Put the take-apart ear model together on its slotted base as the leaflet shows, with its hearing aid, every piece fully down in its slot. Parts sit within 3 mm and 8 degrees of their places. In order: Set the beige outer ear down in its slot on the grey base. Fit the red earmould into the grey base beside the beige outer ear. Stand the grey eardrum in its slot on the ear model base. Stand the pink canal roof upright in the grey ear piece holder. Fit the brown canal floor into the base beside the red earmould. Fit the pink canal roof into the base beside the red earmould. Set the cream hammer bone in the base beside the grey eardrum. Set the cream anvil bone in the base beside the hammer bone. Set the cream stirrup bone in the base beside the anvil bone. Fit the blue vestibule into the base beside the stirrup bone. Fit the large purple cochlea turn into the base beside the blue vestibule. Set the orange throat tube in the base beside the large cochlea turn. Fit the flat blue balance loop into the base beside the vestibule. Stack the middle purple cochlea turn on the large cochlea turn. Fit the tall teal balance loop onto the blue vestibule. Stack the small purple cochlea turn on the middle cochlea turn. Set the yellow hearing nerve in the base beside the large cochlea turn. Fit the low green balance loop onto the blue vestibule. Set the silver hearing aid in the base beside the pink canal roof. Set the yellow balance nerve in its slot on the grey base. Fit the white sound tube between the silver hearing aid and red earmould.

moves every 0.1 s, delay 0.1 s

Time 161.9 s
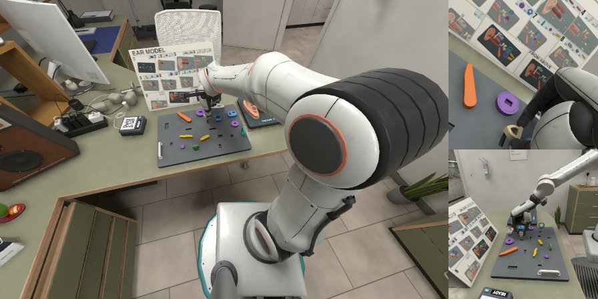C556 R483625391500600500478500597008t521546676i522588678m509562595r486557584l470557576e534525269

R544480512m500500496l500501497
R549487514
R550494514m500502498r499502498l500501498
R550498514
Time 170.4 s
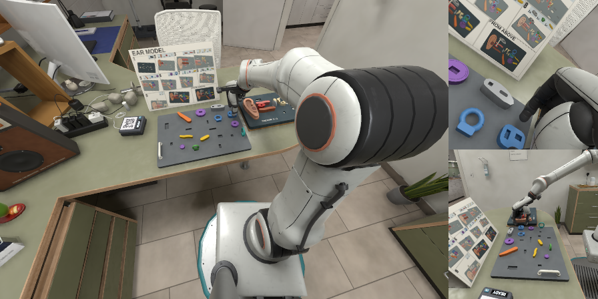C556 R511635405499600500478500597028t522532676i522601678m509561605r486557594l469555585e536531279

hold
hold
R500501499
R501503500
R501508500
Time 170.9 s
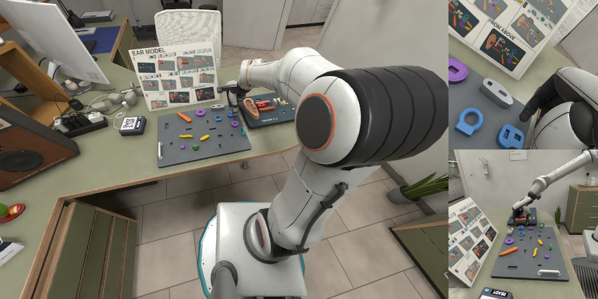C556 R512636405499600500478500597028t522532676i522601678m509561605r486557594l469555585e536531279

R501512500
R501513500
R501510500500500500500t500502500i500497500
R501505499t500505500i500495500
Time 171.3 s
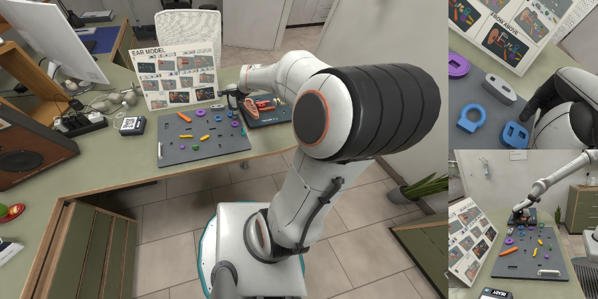C556 R512641406499600500478500597028t522532676i522601678m509561605r486557594l469555585e536532282

R500502499i500495500
Rt500504500i500494500
Rt500503500i500494500
Rt500499500i500499500
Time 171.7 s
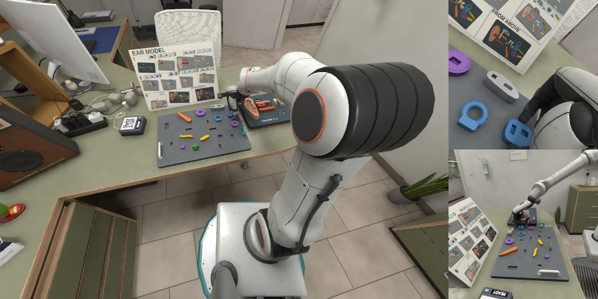C556 R512642406499600500478500597021t522537677i522596679m509561605r486557594l469555585e536532282

Rt500504499i500495498m500500499r500500499l501500499
Rt501510498i501490497m500500496r500500496l501500496
Rt501515496i502486496m500499495
Rm500500495r500500496l501501496
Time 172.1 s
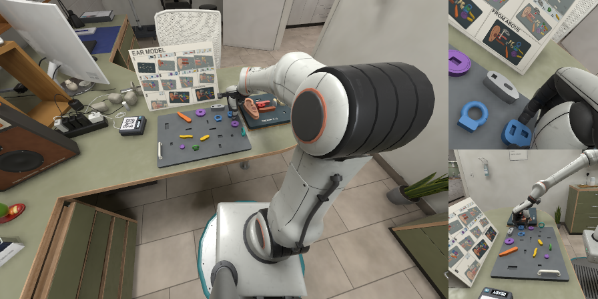C556 R512642406499600500478500597019t522537676i522594678m509562603r486557591l470556582e536532282

R501494499t501515497m500500495r500500496l501501496
R501488499t501514497i501486497m500500495r499500496
R502481500m500500496r499501496l500501497
R505476501m500500496r500501496l500501497
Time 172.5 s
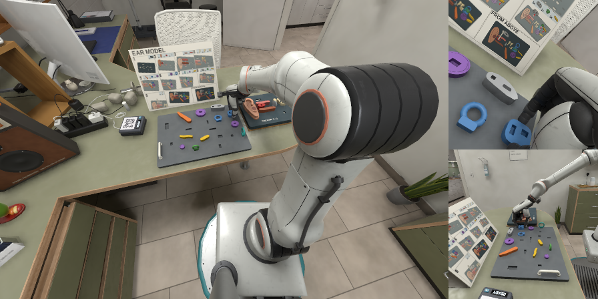C556 R512639405499600500478500597018t522538676i522594678m509561596r486557586l470557578e536531280

R514471503m500500496r500501496l500501497
R525472506m500500496r500501496l500501497
R538476510
R547482512499499500500m500502498r499502498l500501498
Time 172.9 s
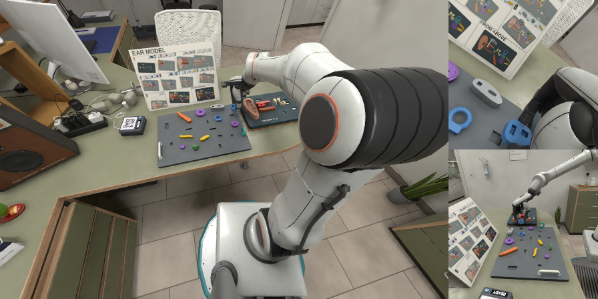C556 R520628408499600500478500597018t522538676i521594678m509562591r486558581l469558574e538531278

R552489514
R553496514
R555500515m500501499r500502499
R555500514
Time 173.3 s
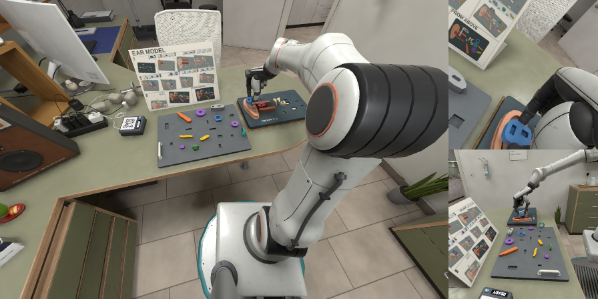C556 R542624414499600499477501597019t522538676i521594678m509563590r486560580l469559573e543533285

R555499514
R554499514
R553500514500501499500
R553500514
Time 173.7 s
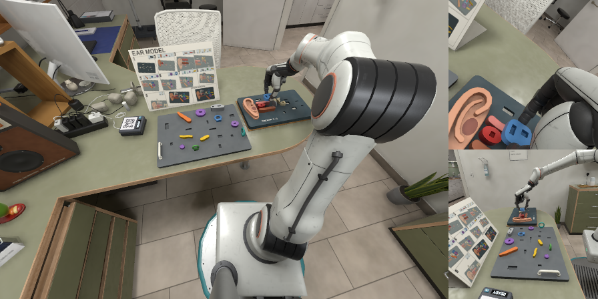C556 R569624421499600499477501597020t522538676i521594678m509564589r486561580l469559572e550537295

R552502514
R549507513
R540513510
R530515507
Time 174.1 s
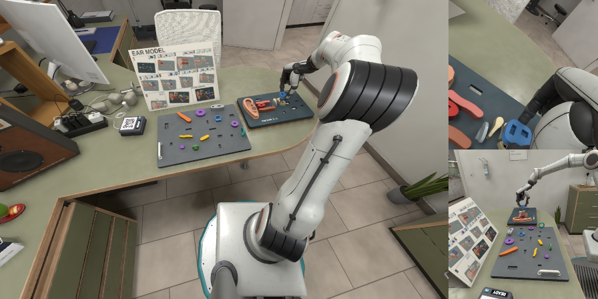C556 R588627426499600498477501597020t522538676i521594678m509564589r486561580l469559572e559543304

R517514504
R507510502
R501505500
hold
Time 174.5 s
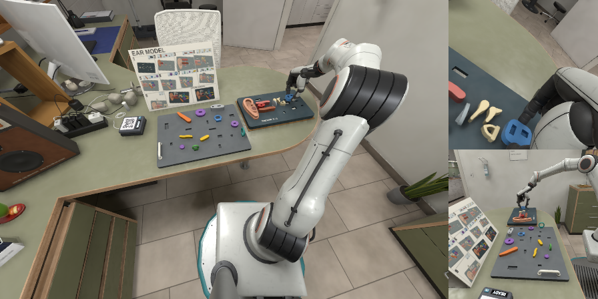C556 R594632428499600499477501597020t522538676i521594678m509564589r486561580l469559572e562546307

hold
hold
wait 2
R499499499
hold
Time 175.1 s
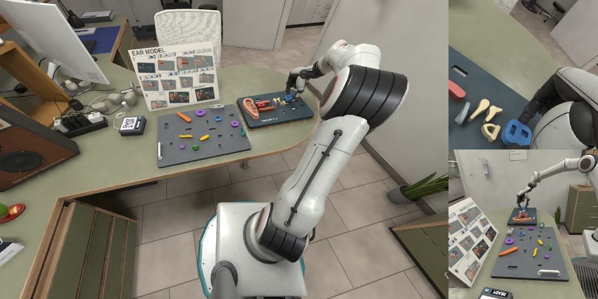C556 R594633428500600499477501597020t522538676i521594678m509564589r486561580l469559572e561546307

hold
R499498499
hold
R499499499
R500501499500499500500
R500503499501499500500
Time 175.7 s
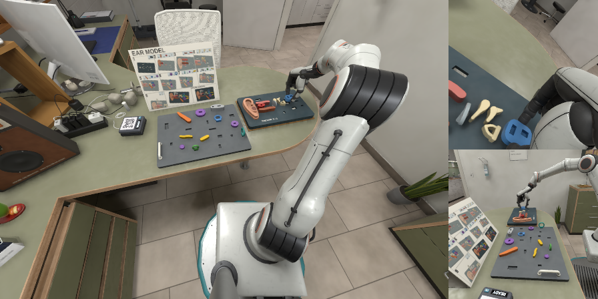C556 R594633428500600499477501597020t522538676i521594678m509564589r486561580l469559572e561546307

R500504499501499500500
R499504499
R499504499
R500504499
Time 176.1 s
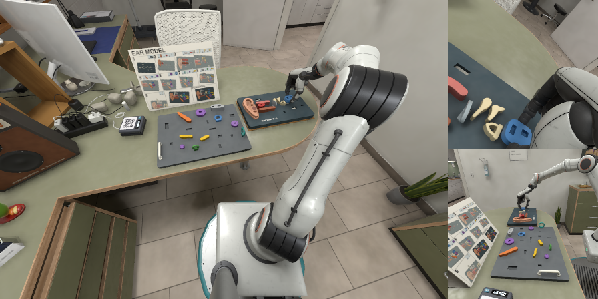C556 R594635428500600500476500597020t522538676i521594678m509564589r486561580l469559572e561546307

R500504499
R500504499
R499504499
R500504499
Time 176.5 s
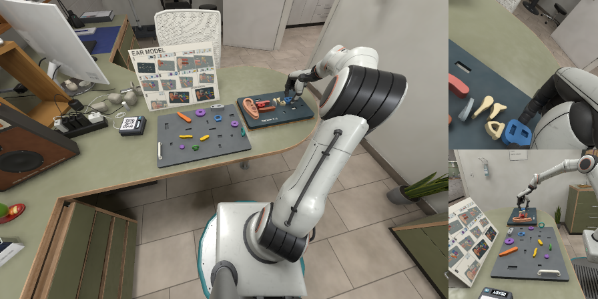C556 R594637428500600500476500597020t522538676i521594678m509564589r486561580l469559572e562546307

R500504499
R500503499
R499501499
R499500499
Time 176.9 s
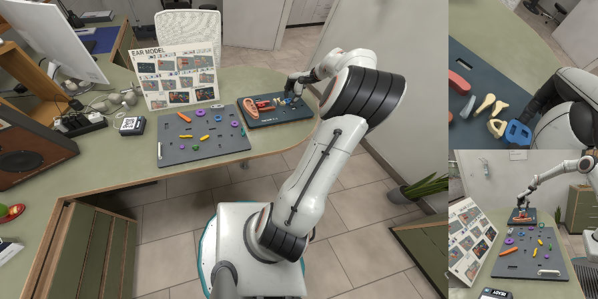C556 R594639427500600500476500597020t522538676i521594678m509564589r486561580l469559572e562546307

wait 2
Rt500507499i501493499
R500499499t501500500i500499500
Rt500499500i500501500
R500499499t500499500i500501500
Rt500498500i500502500
Rt500497500i500503500
Rt500497500i500503500
Ri500503500m500499504r500499502l500499502
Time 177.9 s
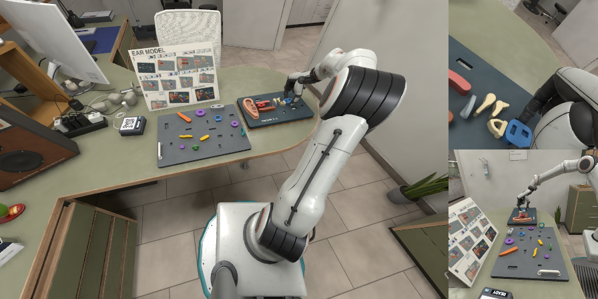C556 R594639427500600500476500597026t521534676i521598678m509564589r486561580l469559572e562546307

R499496499m500498509r500498506l501496504
R497491499m500497511r500498505l501497507
R491485498500502500500t500496500i500504499m499499510r500498509l501499504
R482480497500504500500t500491500i500509499m499500503l501500503
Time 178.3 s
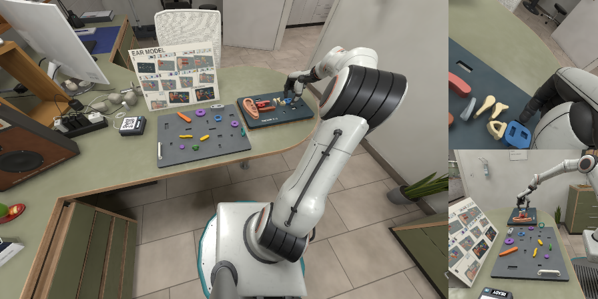C556 R591635427499600500478500598029t521531676i521602678m509561602r486558588l469556579e561545306

R470478495500505500500i500508500m500500503r500499507l501500502
R458479493500507500500m500500503r500500503l500500502
R452484491500508499500r500500503l500500502
R449491491500509499500m500501502l500500503
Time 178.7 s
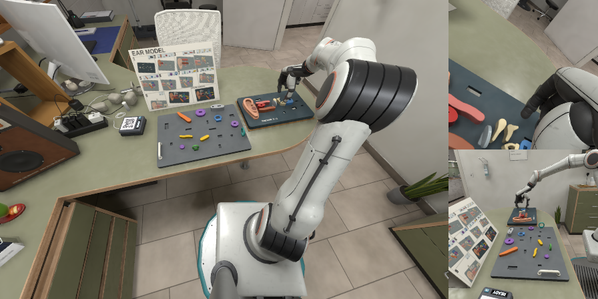C556 R573627424500600500489500599039t521524676i521609678m509561605r486557593l469556581e552538298

R447496491500509500500
R447498491500509500500l501500503
R447498491500509500500
R448498491500509500500
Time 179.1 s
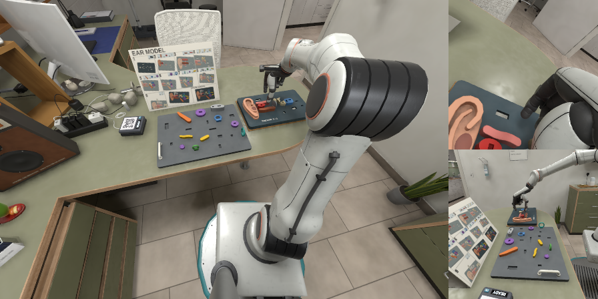C556 R553627422500600500501500600040t521524676i521609678m509562605r486557594l470556584e543534289

R448499491500509501500
R448499492500510501500
R448499492499510501500
R447498491499509500500
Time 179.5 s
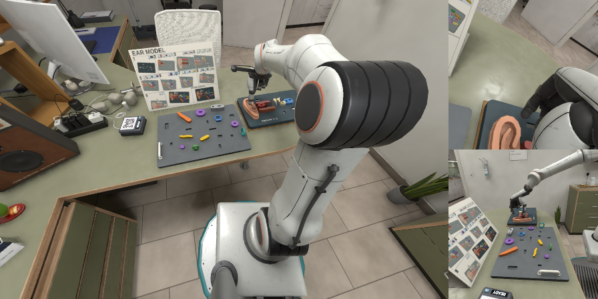C556 R527626418499600500518500598040t521524676i521609678m509562605r486557594l470556585e537533285

R447498491500509500500
R449499491500509500500
R448500492500509501500
R448499492500509501500
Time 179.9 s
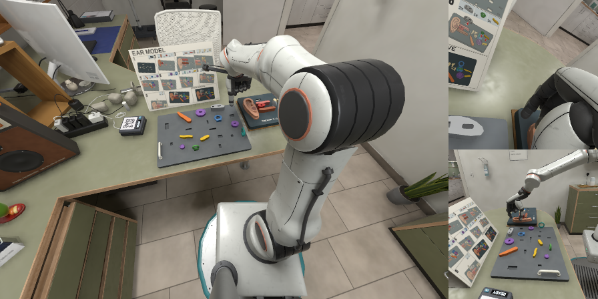C556 R505626415500600501532499595040t521524676i521609678m509562605r486557594l470556585e531533286

R449499491499509500500
R448499491499509500500
R448502492500509501500
R450506492500509501500
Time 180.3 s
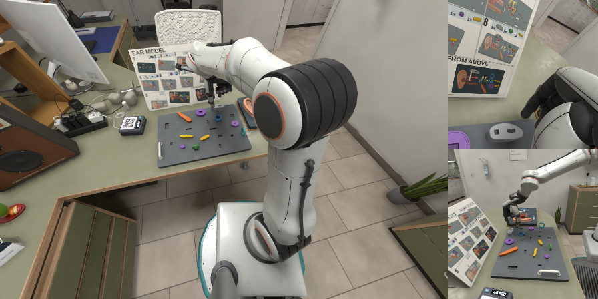C556 R485626412500600501543499590040t521524676i521609678m509562605r486557594l470556585e522536290

R457511493499508500500
R467515494499506500500
R478516496
R489514497500501501500
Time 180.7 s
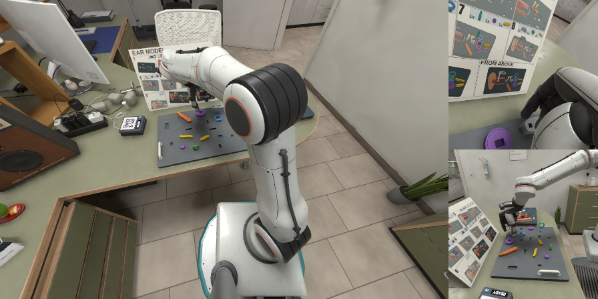C556 R470628407501600500552500585040t521524676i521609678m509562605r486557594l470556585e514536293

R497508499
R500502499
hold
R501499499
hold
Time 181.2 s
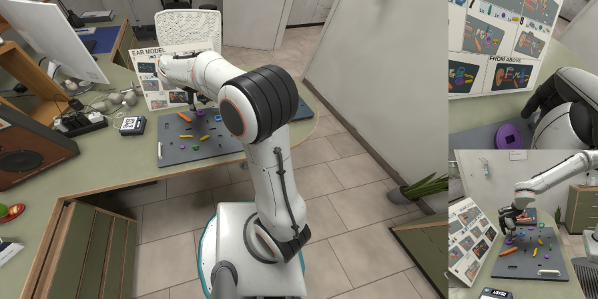C556 R469630407500600500552500585040t521524676i521609678m509562605r486557594l470556585e513536293

hold
hold
R502499499
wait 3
R501501499
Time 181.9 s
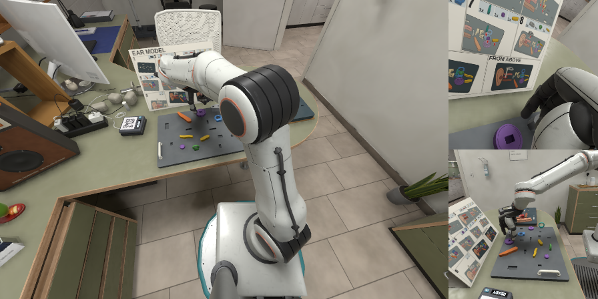C556 R469630407500600500552500585040t521524676i521609678m509562605r486557594l470556585e513536293

R501503499500501500500
R500509498
R499513498500501500500
R499513498
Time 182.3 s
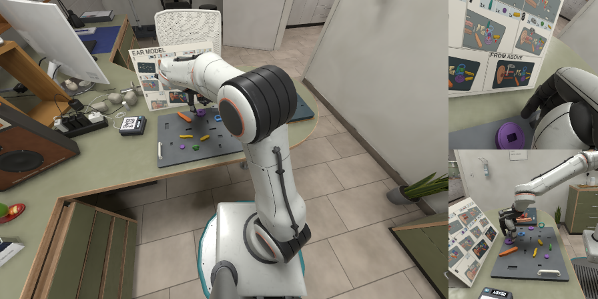C556 R469635406500600500554500584040t521524676i521609678m509562605r486557594l470556585e512537295

R500509499500501501500t500503500i500497500
R501505499t500505500i500495500
R501502500500500500500t500505500i500495500
Rt500505500i500495500
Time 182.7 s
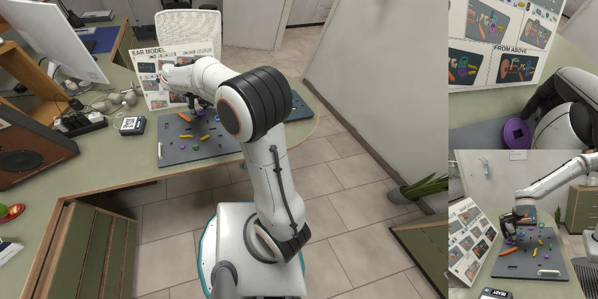C556 R469637406499600500554500584034t522528676i521605678m509562605r486557594l470556585e512538295

Rt500504500i500495500
Rt500499500i500499500
Rt500503500i500496499m500500499r500500499l500500499
Rt501507499i501492498m500500496r500500496l500500496
Rt501510498i501490498m500499495l501500496
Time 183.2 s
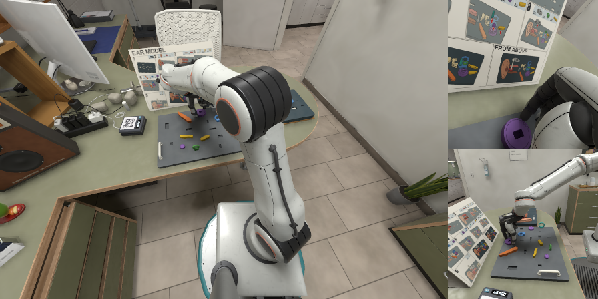C556 R469637406500600500554500584031t521530677i521603678m509562604r486557593l470556583e512538295

R501498499m500500495r500500496l501501496
R501494499t501510499i501490499m500500495r500500496l501501496
R501488499m500500496r500500496
R502481499m500500496r500500496l500501497
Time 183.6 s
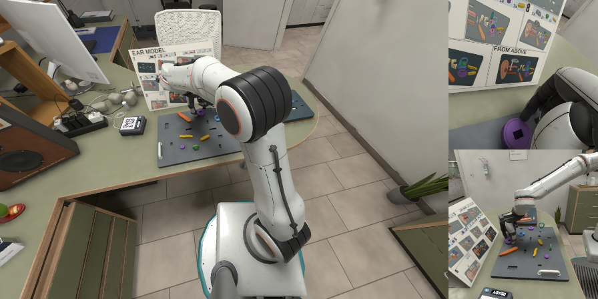C556 R469634406500600500554500584019t523538676i522596677m509562597r486557587l470557578e512537295

R505476499t500506499i501491499m500500496r499501496l500501497
R515473499t499505499i500493499m500500496r499501496l500501497
R524473500t499505499i500495499m500500496r500501496l500501497
R520483501t499496502i499503502m500500512r500499510l501498509
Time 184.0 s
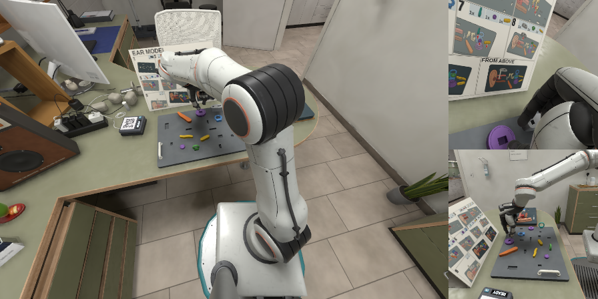C556 R476623406499600500554500584010t522544675i523588676m509562592r486558582l469558574e516534291

R508494500t499498502i499502502r500499511
Rt500500501i499500501
Rt500505500i500495500l500500503
Rt500505500i500495500
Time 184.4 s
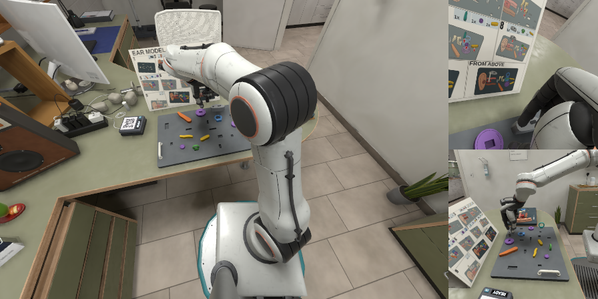C556 R476623407499600500554501584012t521543676i522590678m509561605r486557593l470556584e517534291

Rt500504500i500495500
Rt500504500i501495500
Rt500504500i501495500
Rt500504500i501495500
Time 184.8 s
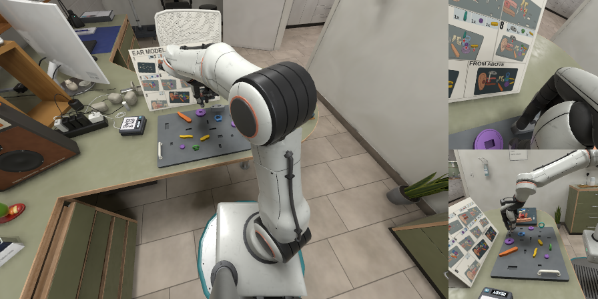C556 R476623407500600500554500584003t522548676i523583678m509562605r486557594l470556585e517534291

Rt500504500i500495500
Rt500504500i500495500
Rt499504500i500495500
Rt500504500i501495500
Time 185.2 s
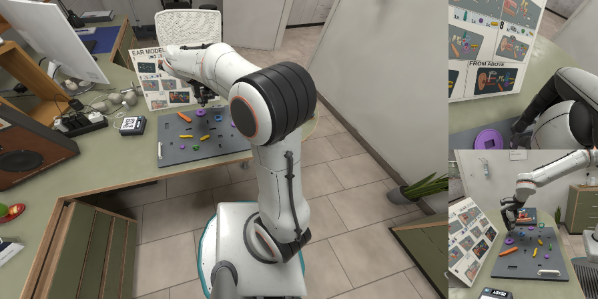C556 R476623407500600500554500584000t522553677i523577679m509562605r486557594l470556585e517534291

Rt500501500i501498500
R498500499t500494500i499509499
R494502499t500488500i497520501
R489507499t500484500i498521500
